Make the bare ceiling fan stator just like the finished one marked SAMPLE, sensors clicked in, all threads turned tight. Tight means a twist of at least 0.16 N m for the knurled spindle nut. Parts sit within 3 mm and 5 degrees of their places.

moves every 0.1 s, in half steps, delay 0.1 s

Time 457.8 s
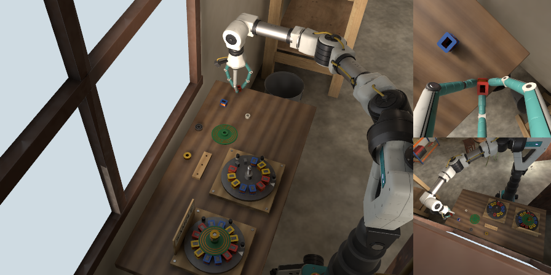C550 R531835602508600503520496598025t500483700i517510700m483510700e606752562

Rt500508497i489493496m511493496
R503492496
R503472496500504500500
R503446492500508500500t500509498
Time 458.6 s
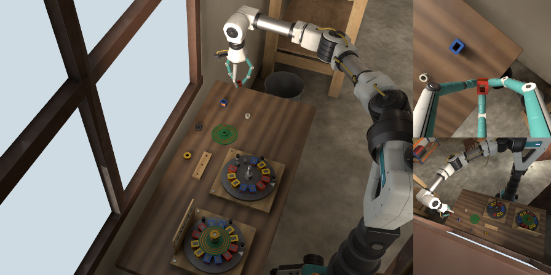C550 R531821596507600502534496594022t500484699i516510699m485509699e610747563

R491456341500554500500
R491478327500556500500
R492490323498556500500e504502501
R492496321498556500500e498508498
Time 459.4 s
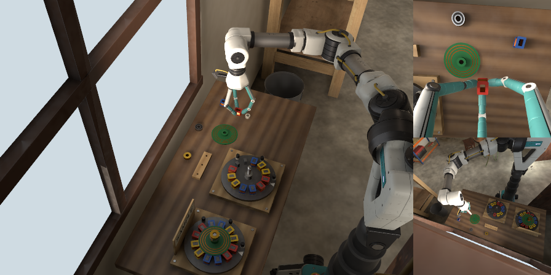C550 R528816544506600498580496560022t500484699i516510699m485509699e610749563

R492496321498556500500
R493498325498556500500
R492500335496552499500
R494502348496548497500
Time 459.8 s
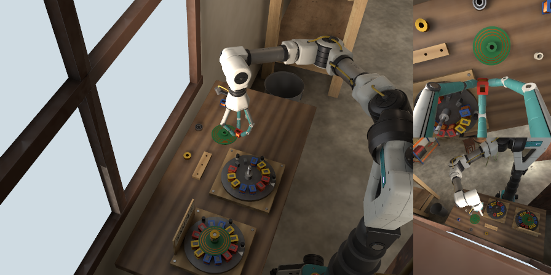C550 R526816518505600496594496535022t500484699i516510699m485509699e601754560

R495508368498540498500t500508498i489491496
R496516390498532498500
R497524423498522500500
R499530451
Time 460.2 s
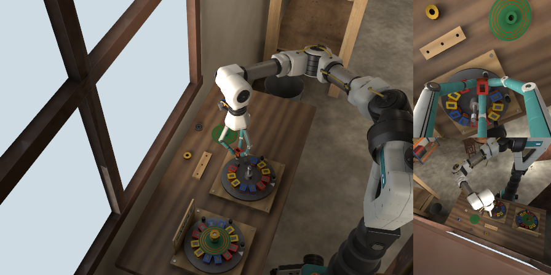C550 R526818501506600494598496518022t500484699i516509699m485509699e594758556

R500524474
hold
hold
Ri489493496m509494497
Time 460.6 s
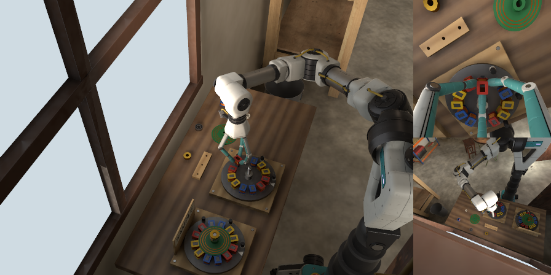C550 R525822497505600493599496515022t500483699i516509699m485509699e592761554

R502498498
hold
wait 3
R502500498502498500500
R502502500502496500500
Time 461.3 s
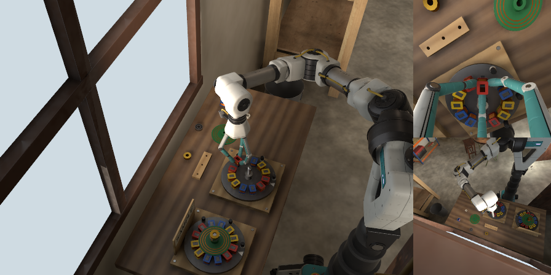C550 R525822497505600493599496515022t500484699i516509699m485509699e592761554

R502506500
R500510498m508493497
R500514498
R500514498
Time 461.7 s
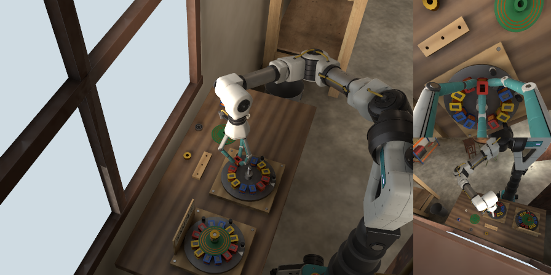C550 R525823497505600494599496516022t500483699i516509699m485508699e592762554

R502514498
R502514498
R502514498
R502514498
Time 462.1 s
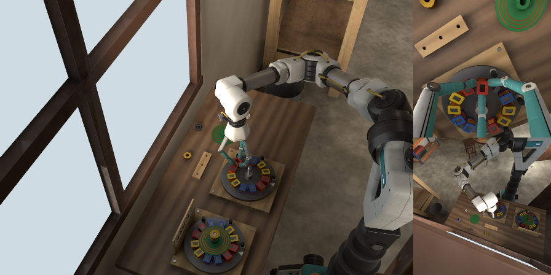C550 R525826497505600494599496516022t500483699i516509699m485508699e593763554

R503512496
hold
hold
R500500498i490491496m509495497
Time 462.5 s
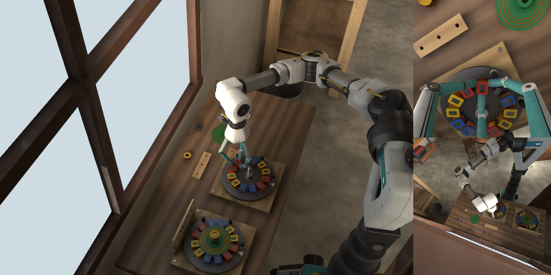C550 R525828497505600494599496516022t500483699i515509698m484508699e593763554

hold
hold
R500500498t500508498i492493497m507496498
Rt500503499i497497499m503498499
Rt500499500i501500500m499500500
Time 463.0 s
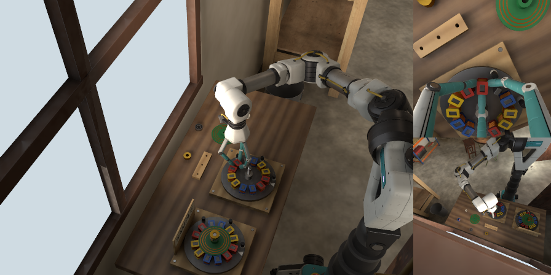C550 R525828497505600494599496516022t500483699i515510698m484508699e593763554

R502502498t500499500i501500500
Rt500498500i502501500m499501500
R502496500t500498500i503501500m498501500
R501476504500502500500
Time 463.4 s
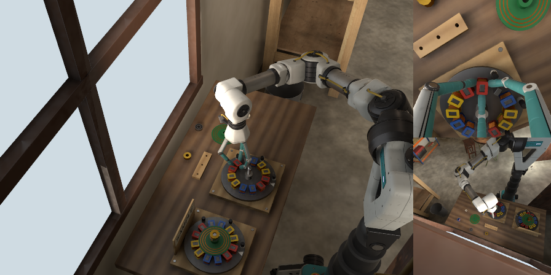C550 R525828497505600494599496516026t500481699i515511698m483509699e593763554

R500452516500506500500i504500501m499500500
R494440554502516502500
R492440596506524503500i501500500
R488456636507532505500t500499500m500501500
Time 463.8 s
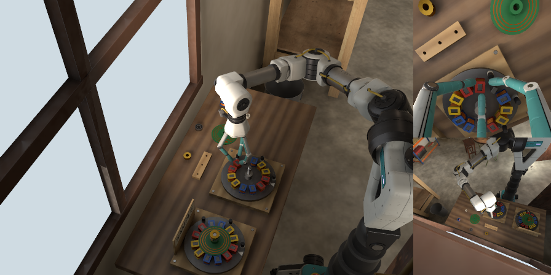C550 R524821503504600494599496510029t500480699i519511699m481510699e595760556

R487472660507536505500t500498500
R485486670507538507500i500500501
R484492676507538507500i501500501m499501500
R484494676509538507500
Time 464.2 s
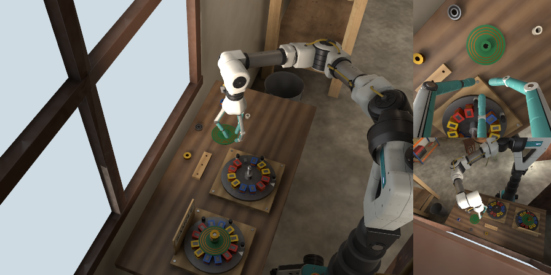C550 R521818528500600497600499491031t500478699i519511699m481511699e604754561

R486496678509540507500
R484496676509540507500
R487496674507538509500
R486502664507536509500
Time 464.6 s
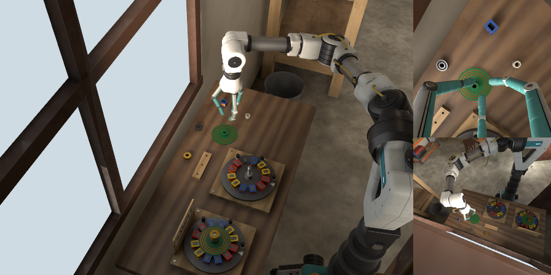C550 R518818556497600501596503471032t500478699i519511699m480511699e609751562

R488510650507534509500
R490524624505528507500
R494536598505522505500
R497544562503514505500
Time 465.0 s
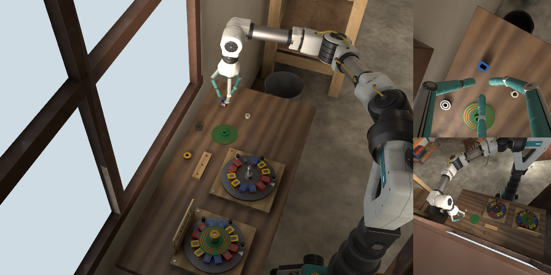C550 R516820575494600503590507457032t500478699i519511699m480511699e610751563

R499544532
R500532512
hold
hold
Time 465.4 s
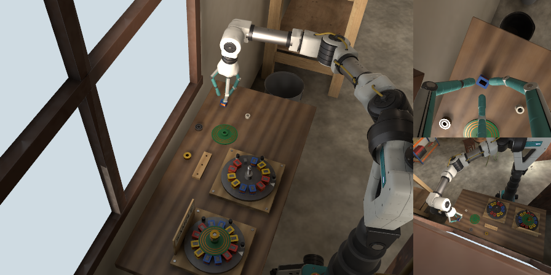C550 R515827582492600504588509453032t500478699i519511699m480511699e609753562

hold
hold
hold
R503512494t500496500i503502500m497502500e498500500
R503526492
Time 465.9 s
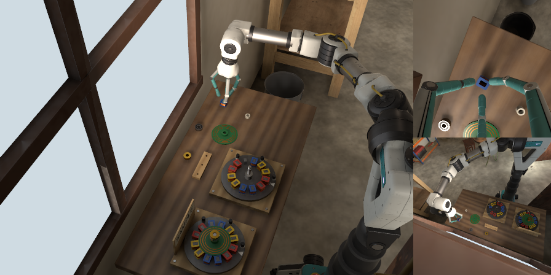C550 R515828582492600505588509453034t500477699i520512699m480512699e609753562

R503538492
R503538494
R503528496
hold
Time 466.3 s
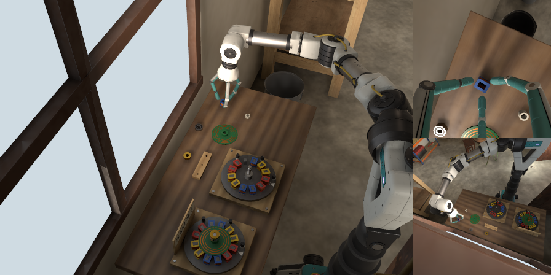C550 R515834581492600505588509453039t500474699i522513699m478513699e609754562

hold
hold
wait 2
R502498498t500505500i496497500m504498500
R500500498
